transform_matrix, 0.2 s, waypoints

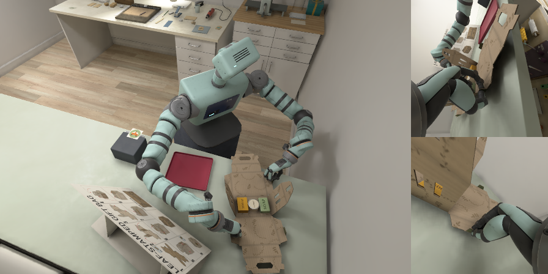R 660 -289 36, 0 9 -100, 72 69 6, 0, tips 12 33 104, 17 42 105, 3 47 105. L 576 -15 23, 32 -26 -91, 19 96 -21, 0, tips 15 -32 90, 20 -42 91, 6 -37 56. Base. Camera 834 -521 872, -55 35 -76, 51 86 2
right matrix: -0.692 0.721 -0.003 0.660 0.718 0.689 0.095 -0.289 0.070 0.064 -0.995 0.036; gripper: 0.000; thumb: 0.012 0.033 0.104; index: 0.017 0.042 0.105; middle: 0.003 0.047 0.105
left matrix: -0.928 0.189 0.320 0.576 0.104 0.959 -0.264 -0.015 -0.357 -0.212 -0.910 0.023; gripper: 0.000; thumb: 0.015 -0.032 0.090; index: 0.020 -0.042 0.091; middle: 0.006 -0.037 0.056
base: 0.000 0.000 0.000

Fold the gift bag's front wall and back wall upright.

right matrix: -0.684 0.706 0.183 0.647 0.717 0.697 -0.005 -0.278 -0.131 0.128 -0.983 0.048; thumb: 0.014 0.042 0.101; index: 0.017 0.035 0.102; middle: 0.004 0.043 0.104
left matrix: -0.978 0.159 0.138 0.576 0.135 0.977 -0.168 -0.011 -0.161 -0.146 -0.976 0.035; thumb: 0.016 -0.038 0.088; index: 0.018 -0.037 0.087; middle: 0.006 -0.037 0.055
